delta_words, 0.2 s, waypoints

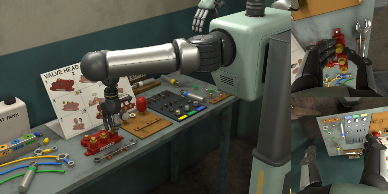R 286 477 1760, 0 100 0, -77 0 -64, 126, tips 0 -75 145, 23 74 147, 0 74 147, -23 74 147. L -159 809 1387, 0 100 0, 46 0 -89, 19, tips 0 19 145, 23 -17 146, 0 -18 147, -23 -16 146. Base. Camera 873, -1 43 90, 100 3 0

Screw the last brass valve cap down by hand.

R right 0 tipaway 0 L left 1 ccw 3 close 5t500496500i500505500m500499500r500505500 B500500500
